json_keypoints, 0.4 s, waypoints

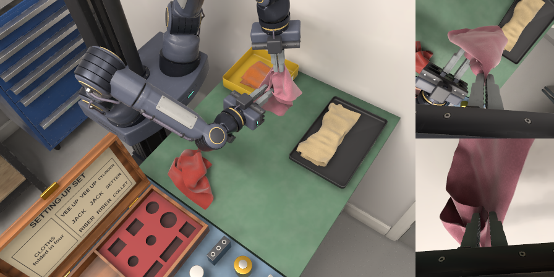R 523 41 278, 11 99 -9, -99 11 0, 13. L 551 47 386, 14 0 -99, 87 47 12, 3. Camera 889 -548 1091, -41 38 -83, 78 62 -10
{"right": {"points": [509.9, -78.0, 288.2, 539.2, 39.1, 277.9, 506.6, 42.7, 277.8]}, "left": {"points": [534.3, 47.5, 505.3, 560.9, 52.8, 387.9, 541.1, 42.2, 385.1]}}

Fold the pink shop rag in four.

{"right": {"points": [509.9, -77.9, 288.8, 536.3, 39.4, 278.1, 509.6, 42.4, 278.1]}, "left": {"points": [534.2, 46.9, 506.0, 560.9, 52.4, 388.6, 540.9, 41.6, 385.8]}}
